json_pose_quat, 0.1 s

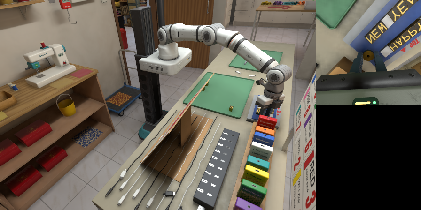R 755 -298 45, 0 0 -100, 64 77 0, 26. Base. Camera 706 -1102 642, -47 65 -59, 84 53 -9
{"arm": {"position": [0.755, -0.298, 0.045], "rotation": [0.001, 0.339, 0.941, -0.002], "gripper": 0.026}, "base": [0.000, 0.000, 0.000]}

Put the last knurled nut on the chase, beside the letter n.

{"arm": {"position": [0.754, -0.298, 0.042], "rotation": [0.001, 0.347, 0.938, -0.002], "gripper": 0.017}}
